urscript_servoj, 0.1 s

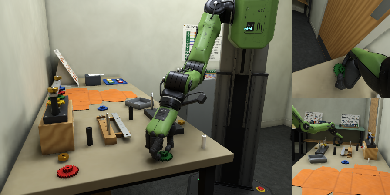R joints 33 12 63 -61 17, 661 -291 2, 0 0 -100, 94 -34 0, 18, tips 17 24 106, 17 71 107, 6 44 74, -10 40 66. Torso joints 715. Base. Camera 1201 -190 312, -93 -26 -24, -27 96 0
servoj([0.5710, 0.2048, 1.1029, -1.0589, 0.2933])
rq_move(206)
set_thumb([0.017, 0.024, 0.106])
set_index([0.017, 0.071, 0.107])
set_middle([0.006, 0.044, 0.074])
set_ring([-0.010, 0.040, 0.066])
set_torso([0.715])
set_base([0.000, 0.000, 0.0000])

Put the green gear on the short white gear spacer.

servoj([0.5706, 0.2049, 1.1009, -1.0573, 0.2936])
rq_move(209)
set_thumb([0.017, 0.026, 0.106])
set_index([0.017, 0.069, 0.107])
set_middle([0.007, 0.044, 0.074])
set_ring([-0.010, 0.040, 0.065])
set_base([0.000, 0.000, 0.0001])
